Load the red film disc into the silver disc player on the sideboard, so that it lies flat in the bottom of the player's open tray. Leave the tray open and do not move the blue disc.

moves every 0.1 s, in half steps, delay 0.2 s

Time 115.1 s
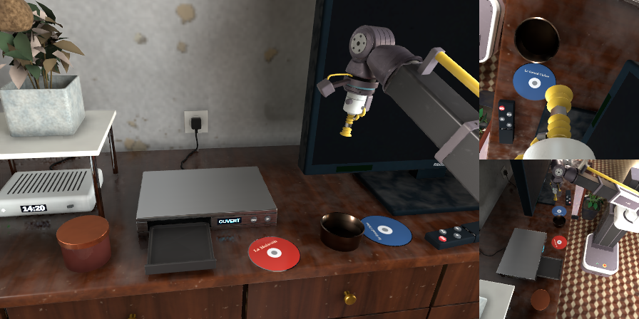C526 R558570439489599501435492575040e573533419

hold
R493506495509500505500
R480518487522502509500
R462536472534502514500
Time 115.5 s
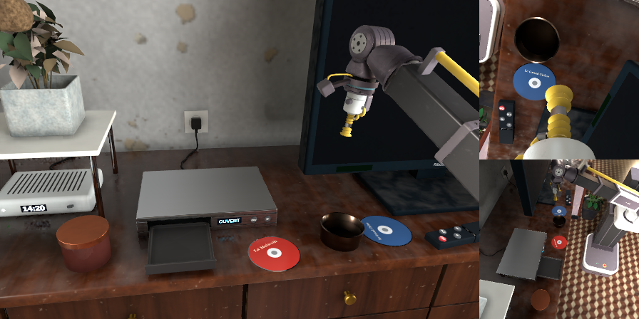C526 R558571439488599502435490575040e573533418

R443554461539502516500
R429568455538502517500
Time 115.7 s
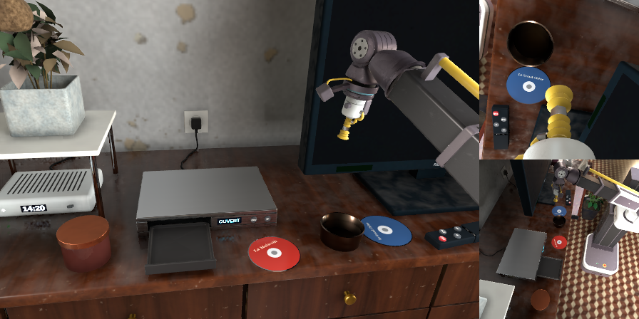C526 R555574437484598513436480574040e573537411

R425574452536502518500
R425580452529500517500
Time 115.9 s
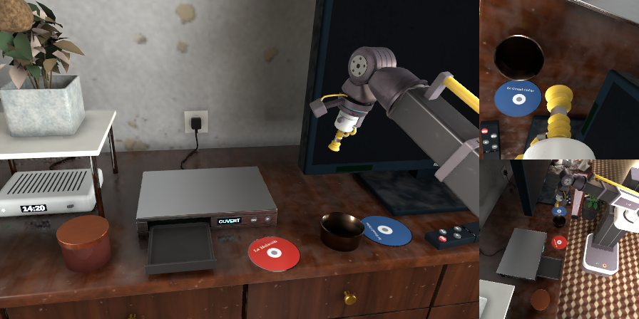C526 R550578434480595523438470572040e572541406

R427584451521500514500
R428586453504500504500
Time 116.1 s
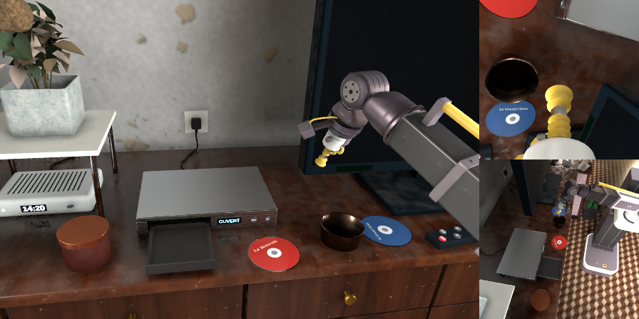C526 R541588428473590535441456567040e567553392

R432588458490500494500
R436594460479500484500
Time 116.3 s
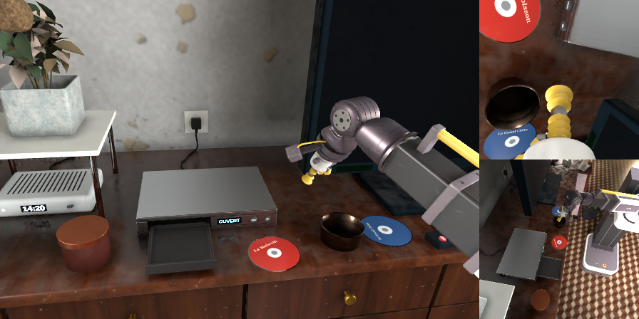C526 R534596423471588539442452566040e562562386

R441600462471500478500
R450596467468500476500
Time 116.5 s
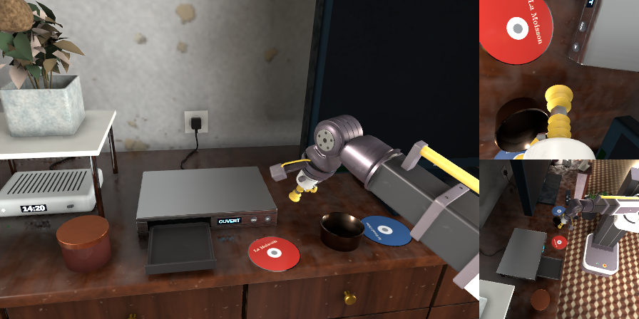C526 R527605420475591533440459569040e555568385

R460590473465500475500
R471576483465500475500
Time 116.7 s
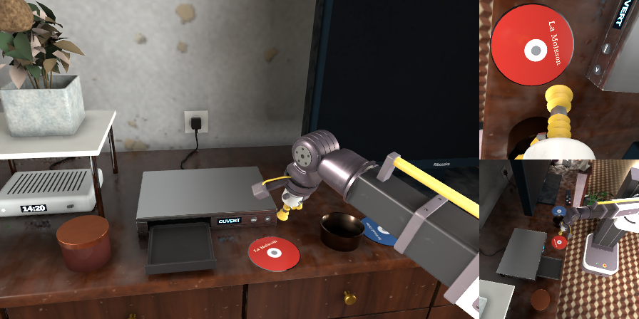C526 R523613417481595526438468571040e551571386

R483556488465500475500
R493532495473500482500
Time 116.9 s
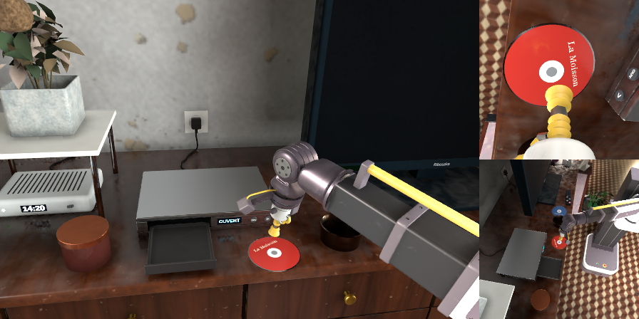C526 R519621414489598515436482574040e543577388

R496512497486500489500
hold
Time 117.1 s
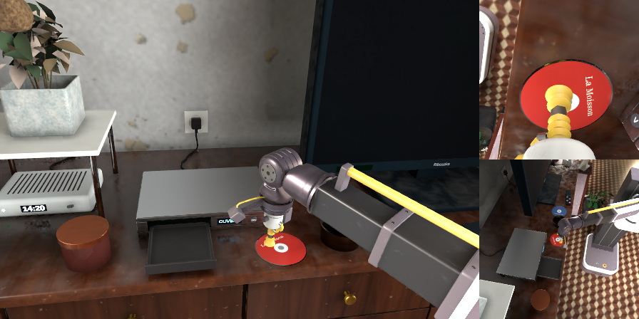C526 R518627413499600502435498576040e535582394

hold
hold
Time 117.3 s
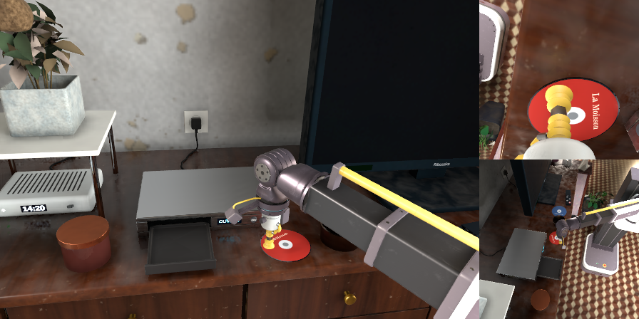C526 R518627413501600500435500576040e534582395

R509502509501500502460
R520504519
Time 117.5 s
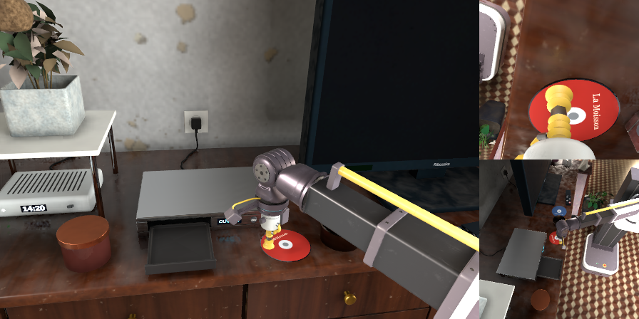C526 R518627413501600500435501576040e534582395

R533512531
R536522536
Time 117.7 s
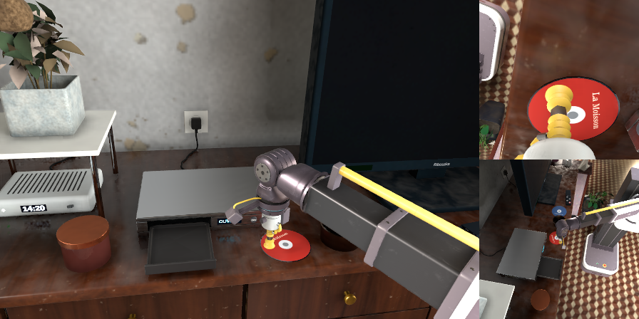C526 R519628414500600500435500576040e535582396

R528530529
R514530515
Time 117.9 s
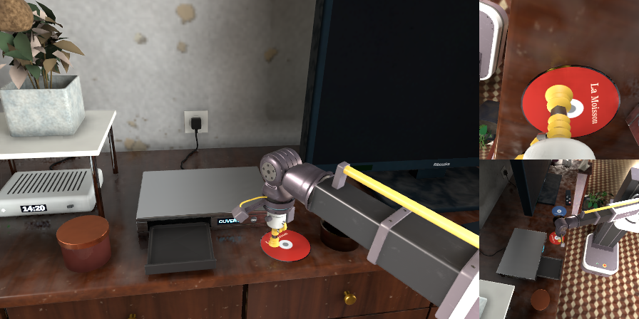C526 R523630418500600500435500576000e539584399

R506522504
R503516501
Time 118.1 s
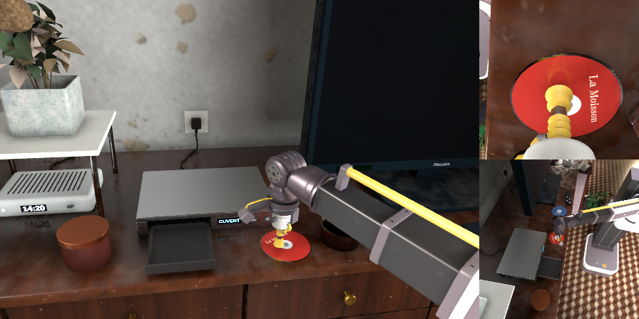C526 R525633420500600500435500576000e541587401

R500510500
R500508500
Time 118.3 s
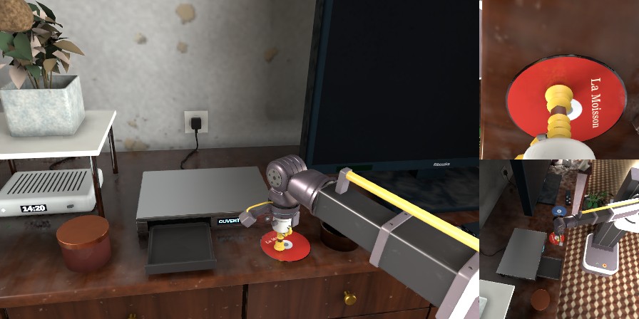C526 R525634420500600500435500576000e541588401

hold
hold
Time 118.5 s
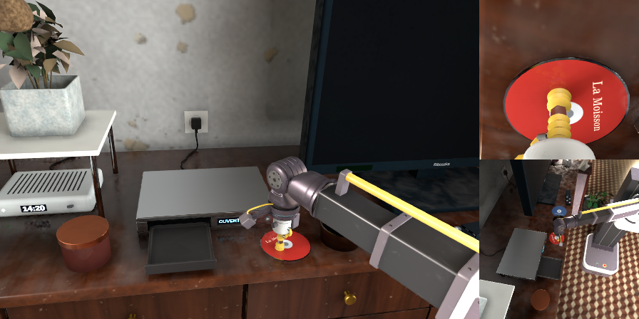C526 R525635420500600500435500576000e541589401

hold
R500486500
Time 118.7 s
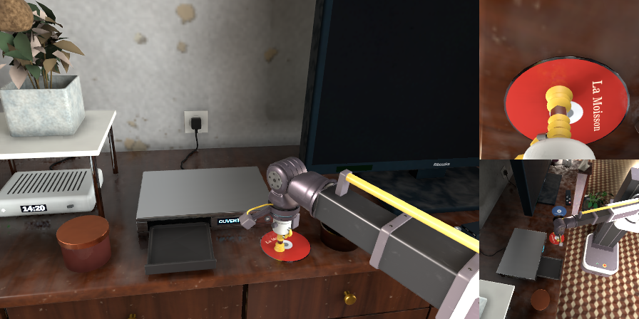C526 R525635420500600500435500576000e541589401

R496464500
R481436498
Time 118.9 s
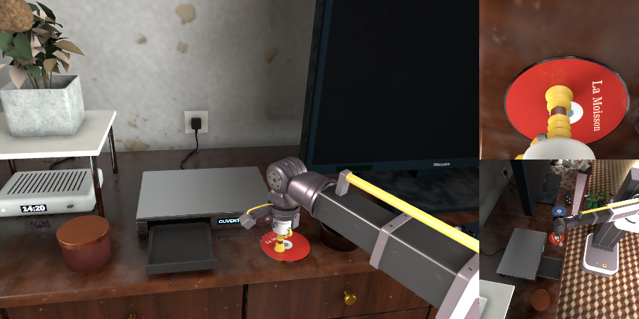C526 R525634420500600500435500576000e541588401

R462420494
R430428490
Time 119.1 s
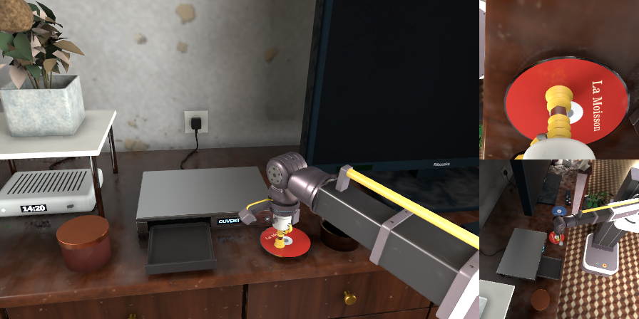C526 R524629420500600500435500576000e540584401

R403452485
R387478484
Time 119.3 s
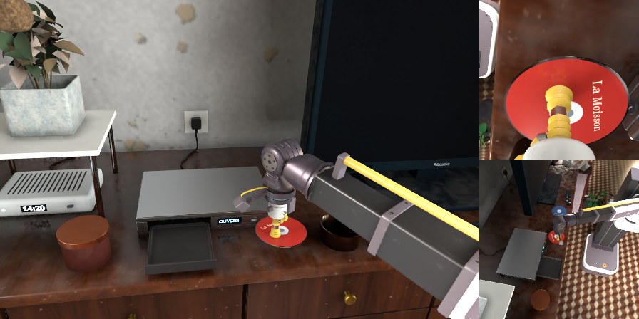C526 R518621419500600500435500576000e535577401

R382492483
R382498483
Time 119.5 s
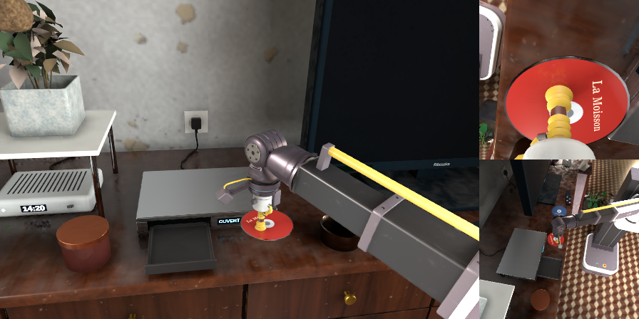C526 R507618418500600500435500576000e525574400

R382500483
R383502484
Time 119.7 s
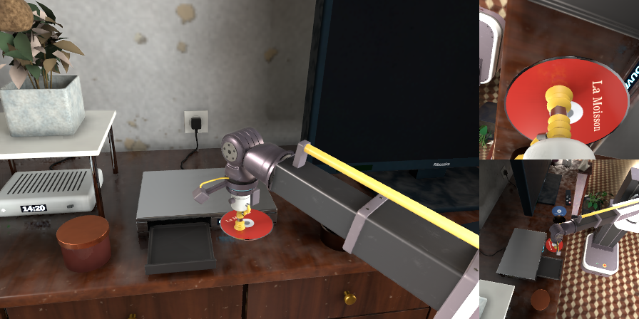C526 R496618416500600500435500576000e514574399

R385504483
R394510483
